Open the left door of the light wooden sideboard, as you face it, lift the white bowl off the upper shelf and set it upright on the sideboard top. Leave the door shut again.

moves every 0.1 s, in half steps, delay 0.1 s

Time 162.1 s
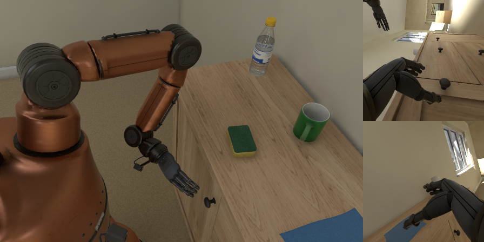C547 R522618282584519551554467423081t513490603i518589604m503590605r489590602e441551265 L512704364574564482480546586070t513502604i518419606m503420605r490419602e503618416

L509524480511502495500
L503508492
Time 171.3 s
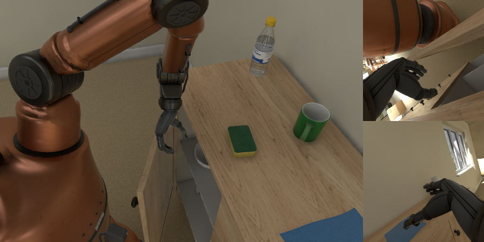C547 R522618282584519551554467423081t513490603i518589604m503590605r489590602e441551265 L504679387556581482577457547044t513489604i517432605m504432605r490432602e499560374

L522516471534512495500
L516516476533510494500
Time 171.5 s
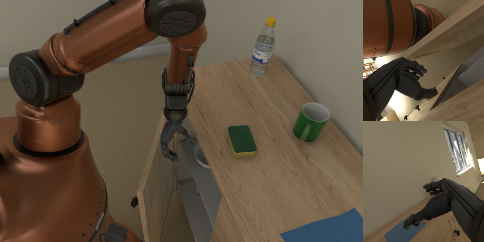C547 R522618282584519551554467423081t513490603i518589604m503590605r489590602e441551265 L507681384557582490578450537044t513489604i517432605m504432605r490432602e498560366

L512516481533508491500e488506429
L508514485533508491500
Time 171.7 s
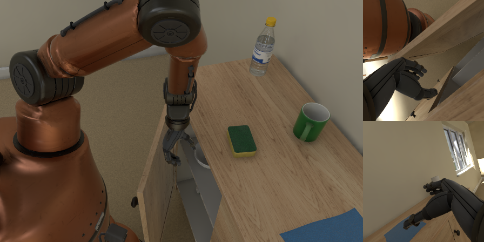C547 R522618282584519550554467423081t513490603i518589604m503590605r489590602e441551265 L509683382559581498578444528044t513489604i517432605m504432605r490432602e497560358

L505514487533508491500
L505514490530508491500
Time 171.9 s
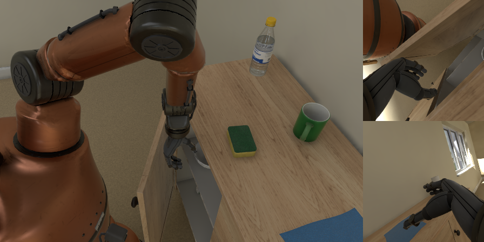C547 R522618282584519551554467423081t513490603i518589604m503590605r489590602e441551265 L509684381561579504577439521044t513489604i517432605m504432605r490432602e496561354

L503510494526508492500
L502506496519504493500
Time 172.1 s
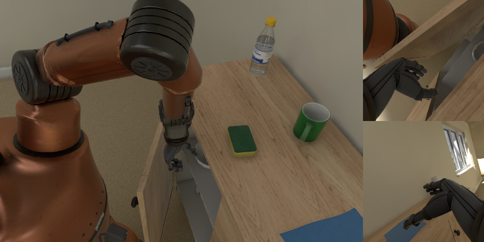C547 R522618282584519551554467423081t513490603i518589604m503590605r489590602e441551265 L510685380564575512575434509044t513489604i517432605m504432605r490432602e493565342

L500504497513502496500
L500502500
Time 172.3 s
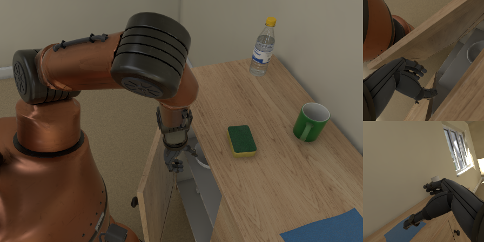C547 R522618282584519551554467423081t513490603i518589604m503590605r489590602e441551265 L510686380566574516574433505044t513489604i517432605m504432605r490432602e492567337

hold
hold
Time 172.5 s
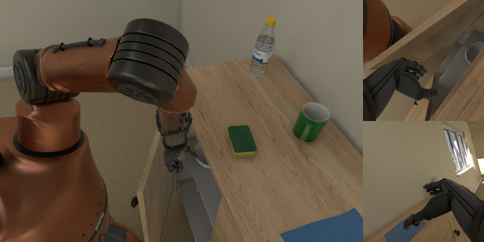C547 R522618282584519551554467423081t513490603i518589604m503590605r489590602e441551265 L510686380566574516574433505044t513489604i517432605m504432605r490432602e492568336

hold
R500502500 L500502500
R500512500e500514500 L500512500e500516497
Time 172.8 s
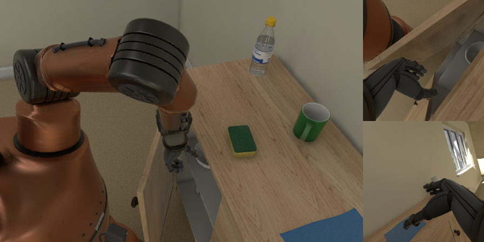C547 R522618282584519551554467423081t513490603i518589604m503590605r489590602e441552265 L510686380566574516574433505044t513489604i517432605m504432605r490432602e492568336

R500528500e497528500 L500528500e499530499
R499540499e500540500 L500540500e499540499
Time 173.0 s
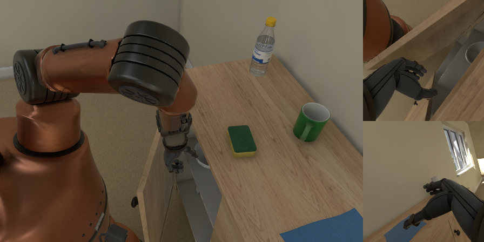C547 R522619282584519551554467423081t513490603i518589604m503590605r489590602e441553265 L510687380566574516574433505044t513489604i517432605m504432605r490432602e492569336

R500548500e504546499 L500548500e503552494
R499548501e506546497 L500548500e503552494
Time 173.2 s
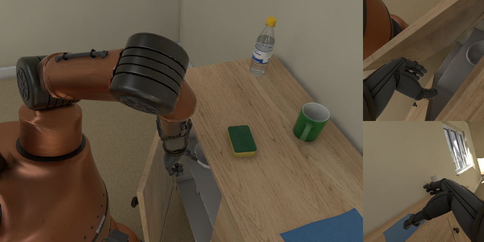C547 R522625281584519551554467423081t513490603i518589604m503590605r489590602e442560265 L510693380566574516574433505044t513489604i517432605m504432605r490432602e492577335

R500542500e501542499 L500542500e501542499
R499542501e503542500 L497542500e500542500
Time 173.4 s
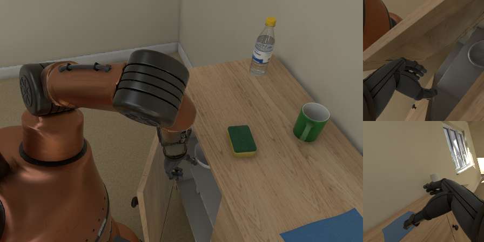C547 R522630281584519551554467423081t513490603i518589604m503590605r489590602e442565265 L510698380566574516574433505044t513489604i517432605m504432605r490432602e492582335

R499540501e501542501 L497540500e500542500
R500538500e499538501 L500538500e500538500
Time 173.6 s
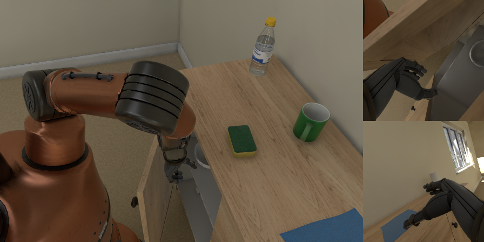C547 R522635282584519551554467423081t513490603i518589604m503590605r489590602e442569265 L510703380566574516574433505044t513489604i517432605m504432605r490432602e492587335

R500538500e500540500 L500538500e500540500
R500536500e497538500 L500536500e500538503
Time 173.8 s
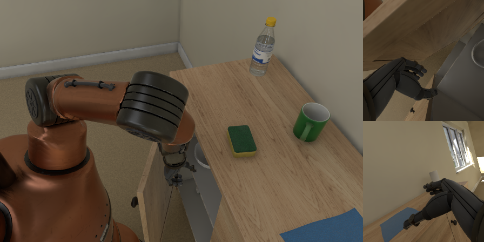C547 R522640282584519551554467423081t513490603i518589604m503590605r489590602e442574265 L510707380566574516574433505044t513489604i517432605m504432605r490432602e492591335

R500538500e500540500 L500538500e501540501
R499538501e500538500 L500538500e500540500
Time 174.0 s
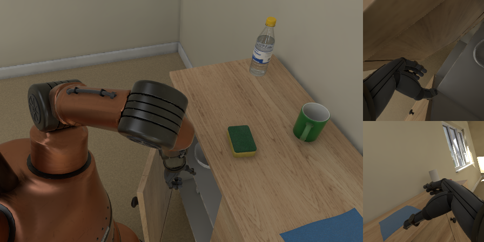C547 R522644282584519551554467423081t513490603i518589604m503590605r489590602e442578265 L510712380566574516574433505044t513489604i517432605m504432605r490432602e492595335

R500532500e496534501 L500532500e498532504
R500520500e489524503 L499520501e494518508
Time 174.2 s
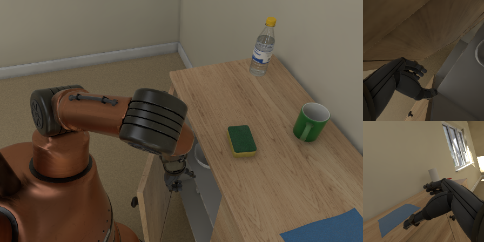C547 R522648282584519551554467423081t513490603i518589604m503590605r489590602e442582265 L510716380566574516574433505044t513489604i517432605m504432605r490432602e492599335

Le496506507
L500500500
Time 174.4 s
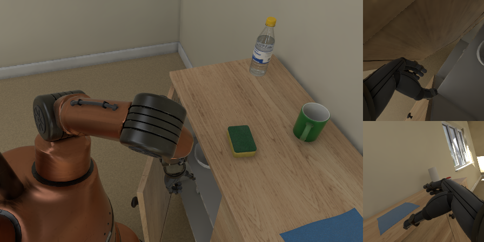C547 R522650282584519551554467423081t513490603i518589604m503590605r489590602e441583265 L510718380566574516574433505044t513489604i517432605m504432605r490432602e491600336

hold
hold
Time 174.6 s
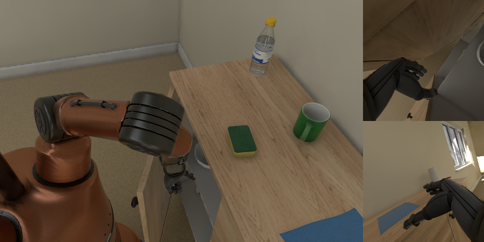C547 R522649282584519551554467423081t513490603i518589604m503590605r489590602e441583265 L510717380566574516574433505044t513489604i517432605m504432605r490432602e491600336

hold
L501512516504500499500t500507500i500493500m500493500r500493500
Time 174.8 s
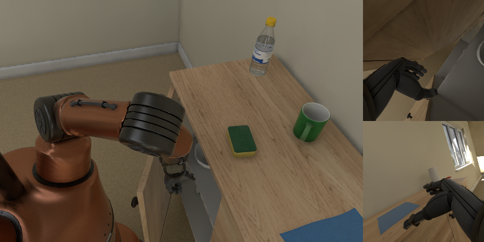C547 R522650282584519551554467423081t513490603i518589604m503590605r489590602e441583265 L510718380566574516574433505044t513489604i517432605m504432605r490432602e491600336

L505526531511498497500
L508540550517496498500r500494500
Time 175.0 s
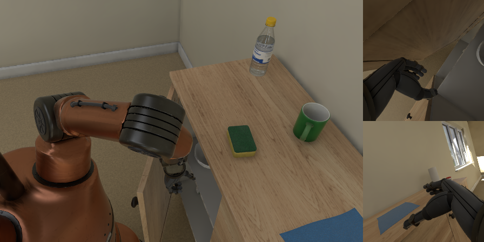C547 R522650282584519551554467423081t513490603i518589604m503590605r489590602e441583265 L510719381566573517574433504047t513490604i517431605m504431605r489431602e492602335

L510548563521496499500
L512552574524498499500
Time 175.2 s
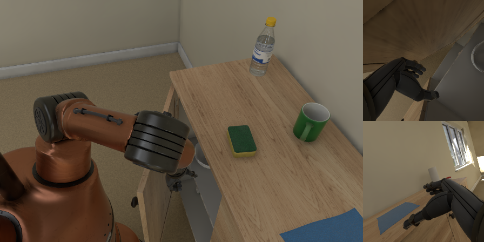C547 R522650282584519551554467423081t513490603i518589604m503590605r489590602e441583265 L511724389566571524573432500057t513495604i517426605m504426605r489426602e496615331

L513554578525500501500
L513552584527500502500
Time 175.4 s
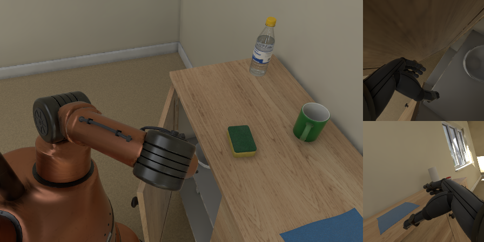C547 R522650282584519551554467423081t513490603i518589604m503590605r489590602e441583265 L513728395566569529573432495057t513496604i517426605m504425605r489425602e497620331

L513546587528500501500
L512544588530500499500
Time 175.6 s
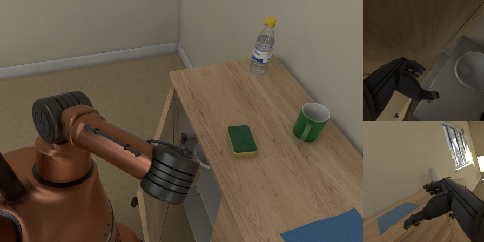C547 R522650282584519551554467423081t513490603i518589604m503590605r489590602e441583265 L515735407566565538574434487057t513496604i517426605m504425605r489425602e500637332

L510544587530500499500
L507544589530500499500
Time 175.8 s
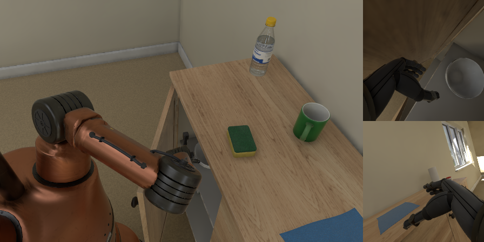C547 R522650282584519551554467423081t513490603i518589604m503590605r489590602e441583265 L516739414566562543574435481057t513496604i517426605m504425605r489425602e501643332

L506544588531498501500
L503540582530496502500
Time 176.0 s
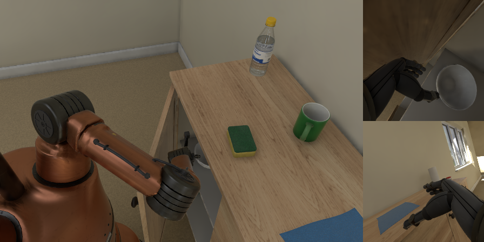C547 R522650282584519551554467423081t513490603i518589604m503590605r489590602e441583265 L517745427566555552574438472057t513496604i517426605m504425605r489425602e500659337

L501536576527496502500
L500528558521496502500
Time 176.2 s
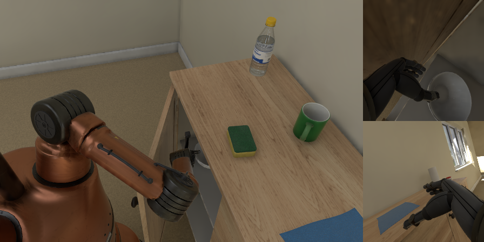C547 R522650282584519551554467423081t513490603i518589604m503590605r489590602e441583265 L517749436564550558575443467057t513496604i517426605m504425605r489425602e500667341

L498520538516498502500
L497508520
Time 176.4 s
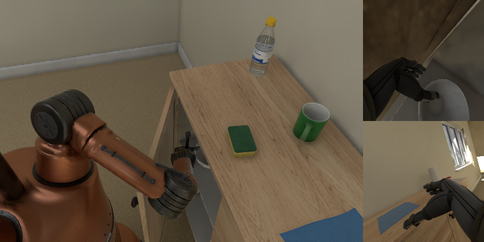C547 R522650282584519551554467423081t513490603i518589604m503590605r489590602e441583265 L517752442563546563576446463057t513496604i517426605m504425605r489425602e500671344

L498502507
hold
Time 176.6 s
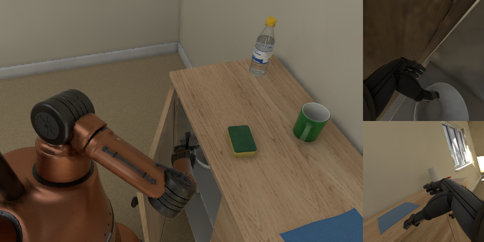C547 R522650282584519551554467423081t513490603i518589604m503590605r489590602e441583265 L517753444563545563576447462057t513496604i517426605m504425605r489425602e500672345

hold
L510508507501498499500t500494500i500506500m500505500r500505500
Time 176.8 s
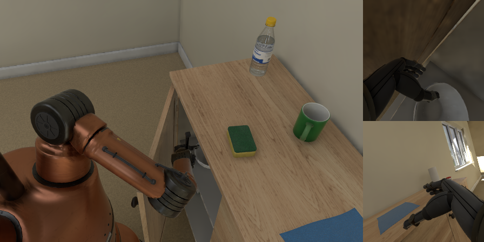C547 R522650282584519551554467423081t513490603i518589604m503590605r489590602e441583265 L517753444563545563576447462057t513496604i517426605m504425605r489425602e500672345

L518520513504496499500
L524532519504498499500t500494500i500505500m500505500r500505500
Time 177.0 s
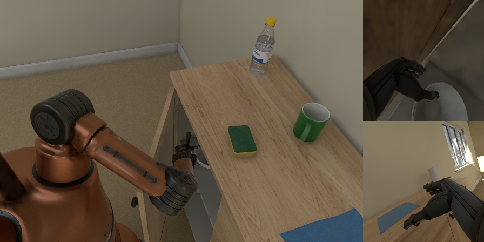C547 R522650282584519551554467423081t513490603i518589604m503590605r489590602e441583265 L518754445563544565576447462052t513493604i517429605m504428605r489428602e500672346

L524536519t500495500i500505500m500505500r500505500
L521534513501500499500t500495500i500505500m500505500r500505500
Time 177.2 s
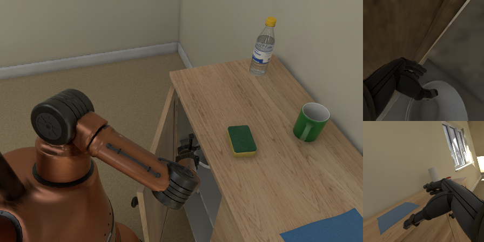C547 R522650282584519551554467423081t513490603i518589604m503590605r489590602e441583265 L522759448562542566576447462045t513489604i517432605m504431605r489431602e502674353

L517530509i500505500m500505500r500505500
L514526506t500496500i500505500m500505500r500505500
